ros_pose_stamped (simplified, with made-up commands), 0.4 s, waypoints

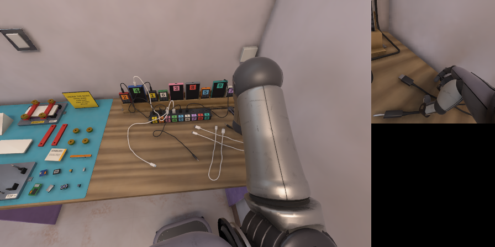R 473 -415 868, 38 -3 -92, -1 -100 2, 24, tips 14 14 91, 13 65 92, 6 37 62, -8 34 56. Base. Head -15 53. Camera 122 -21 1483, 58 -15 -80, -26 -97 0
pose: {position: {x: 0.4726, y: -0.4150, z: 0.8683}, orientation: {x: 0.981, y: -0.004, z: 0.195, w: 0.012}}
gripper: {position: 0.0241}
thumb: {thumb_x: 0.0135, thumb_y: 0.0140, thumb_z: 0.0907}
index: {index_x: 0.0133, index_y: 0.0646, index_z: 0.0915}
middle: {middle_x: 0.0056, middle_y: 0.0368, middle_z: 0.0623}
ring: {ring_x: -0.0084, ring_y: 0.0337, ring_z: 0.0556}
base: {forward: 0.0000, left: 0.0000, turn_left: 0.000}
head: {pan: -0.262, tilt: 0.925}

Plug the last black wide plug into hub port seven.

pose: {position: {x: 0.5003, y: -0.4142, z: 0.8841}, orientation: {x: 0.965, y: 0.033, z: 0.259, w: 0.033}}
gripper: {position: 0.0165}
thumb: {thumb_x: 0.0136, thumb_y: 0.0183, thumb_z: 0.0907}
index: {index_x: 0.0135, index_y: 0.0574, index_z: 0.0916}
middle: {middle_x: 0.0056, middle_y: 0.0368, middle_z: 0.0624}
ring: {ring_x: -0.0084, ring_y: 0.0334, ring_z: 0.0551}
